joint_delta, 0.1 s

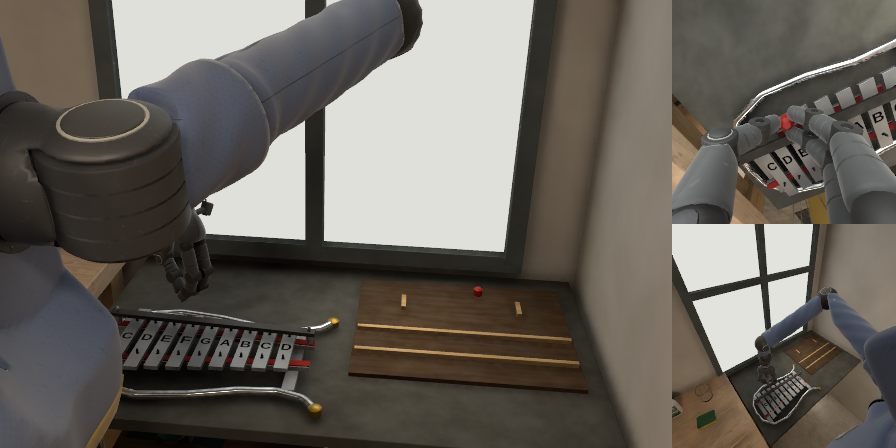R joints 101 26 -118 112 -65 0 -64, 675 -81 101, 1 0 -100, -53 -84 0, 6, tips 0 -15 176, 15 13 178, -15 14 178. Torso joints 756. Base. Camera -580 -538 827, 90 11 -41, 13 -99 2

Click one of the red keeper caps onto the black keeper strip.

R498450508509506504424494t500507498i500496499m500494498 B500500500
